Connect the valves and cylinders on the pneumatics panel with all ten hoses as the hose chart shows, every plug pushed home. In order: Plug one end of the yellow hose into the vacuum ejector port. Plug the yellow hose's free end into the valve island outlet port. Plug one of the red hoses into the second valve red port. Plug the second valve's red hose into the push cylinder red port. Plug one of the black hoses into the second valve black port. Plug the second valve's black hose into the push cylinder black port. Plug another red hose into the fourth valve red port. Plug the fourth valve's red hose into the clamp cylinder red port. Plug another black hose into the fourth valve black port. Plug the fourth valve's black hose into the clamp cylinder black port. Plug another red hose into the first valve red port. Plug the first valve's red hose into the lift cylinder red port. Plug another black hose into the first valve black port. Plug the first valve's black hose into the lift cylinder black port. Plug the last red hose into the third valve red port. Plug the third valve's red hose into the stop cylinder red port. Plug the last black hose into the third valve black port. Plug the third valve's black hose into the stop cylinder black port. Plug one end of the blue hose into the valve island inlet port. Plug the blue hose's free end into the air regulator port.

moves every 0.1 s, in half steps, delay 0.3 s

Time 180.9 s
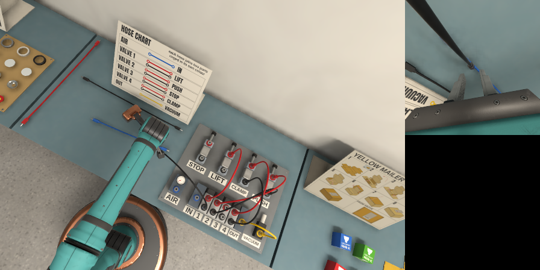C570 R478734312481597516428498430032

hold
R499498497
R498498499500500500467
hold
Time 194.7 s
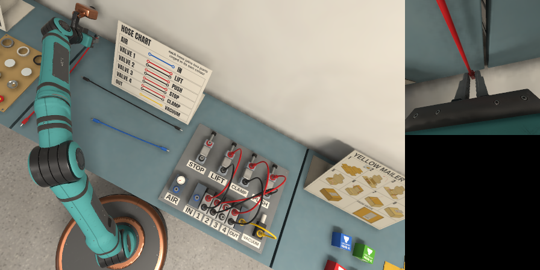C570 R404729437528577558410500544013

R525348477500502500500
R530352472500504500500
R535358463500508500500
R549370447500514500500
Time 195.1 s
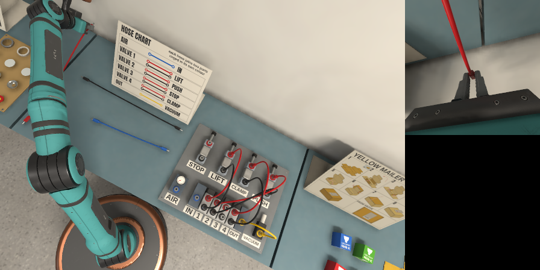C570 R407703434528577558410500544013

R564388428500522500500
R580418413500532500500
R587444402501538498500
R590468395501544498500
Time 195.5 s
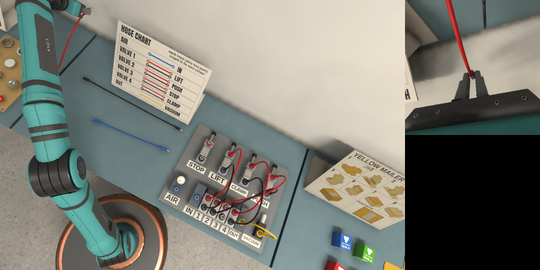C570 R413680428531577556412500548013

R591480391499546497500
R590488387498548499500
R588490386498548499500
R580494379498548499500
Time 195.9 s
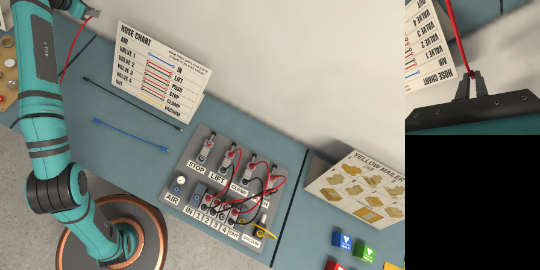C570 R429668411542577548425499567013

R573496375498548499500
R564500370498548499500
R555502366498548499500
R543506363498548499500
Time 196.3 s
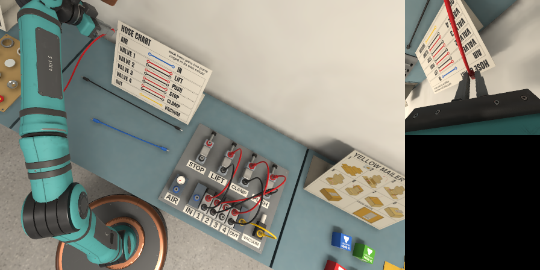C570 R447667388556577531452499588013

R536508360498548499500
R529512360498548499500
R526514359498548499500
R526518359498550499500
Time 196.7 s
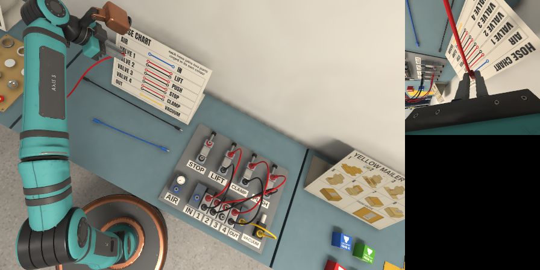C570 R456667367562577516476499597013

R528522358498548499500
R536526360499548502500
R541530364504546501500
R550534367519546500500
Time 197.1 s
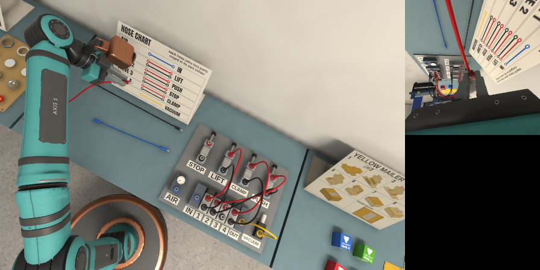C570 R462670341564576496507499600013

R555536373536546499500
R555534384555546499500
R553530397565544501500
R554530408569540502500
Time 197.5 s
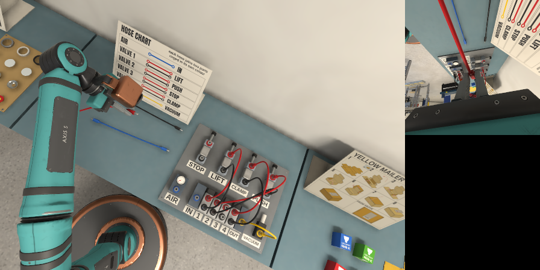C570 R471676314560578481539492592013

R557530411570536504500
R559530410571536507500
R559528412572534511500
R555526417565532515500
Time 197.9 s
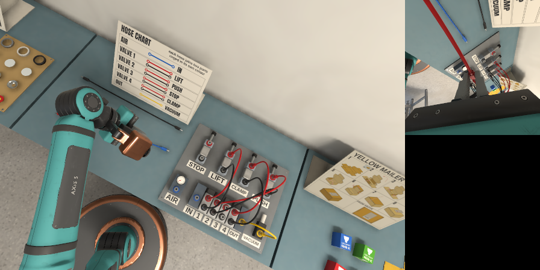C570 R480682297556583495560463571013

R550522426558528517500
R545520433549526516500
R538518441543522516500
R535518446537520516500
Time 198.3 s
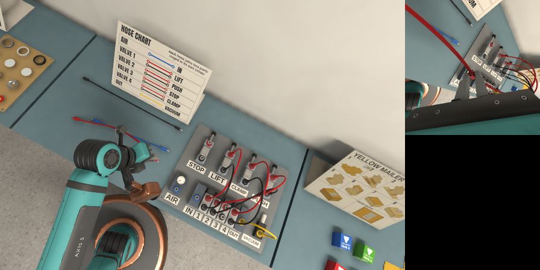C570 R493688279551583523578444529013

R533516450535518516500
R532514454532516517500
R529514457528514516500
R528514459526514517500
